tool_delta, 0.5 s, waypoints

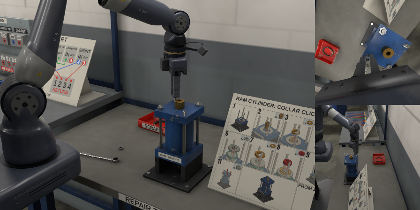R 50 405 1150, 0 100 0, 18 0 -98, 16. Base. Camera 665, -1 36 93, 100 2 0

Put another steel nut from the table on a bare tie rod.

R499500510500500527495 B500500500
